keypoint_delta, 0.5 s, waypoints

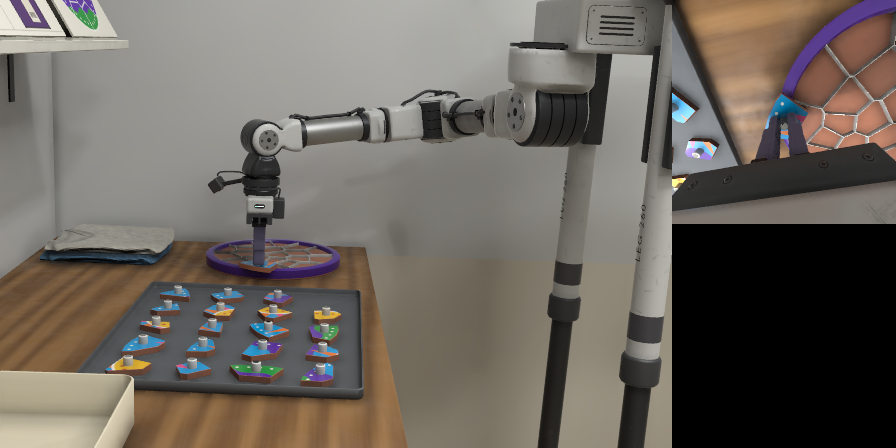R -128 402 1618, 0 100 -2, -6 2 100, 12. Base. Camera 1184, 1 20 98, 100 -4 0

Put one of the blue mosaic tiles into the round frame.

R486474517499501512503500489
